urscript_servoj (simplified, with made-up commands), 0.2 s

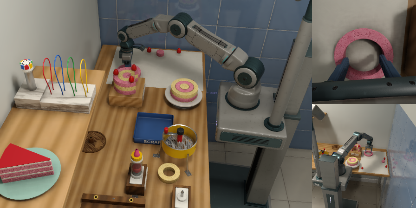R joints 21 65 -2 57 1 60 -28, 677 -256 882, -5 -1 -100, -9 100 0, 68. Torso joints 581. Base. Camera 295 1381 2095, 10 -74 -66, -99 -16 3
servoj([0.3686, 1.1340, -0.0366, 0.9953, 0.0105, 1.0541, -0.4817])
rq_move(98)
set_torso([0.581])
set_base([0.000, 0.000, 0.0000])

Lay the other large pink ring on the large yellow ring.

servoj([0.3709, 1.1533, -0.0363, 0.9727, 0.0105, 1.0575, -0.4831])
set_base([0.000, 0.000, -0.0006])
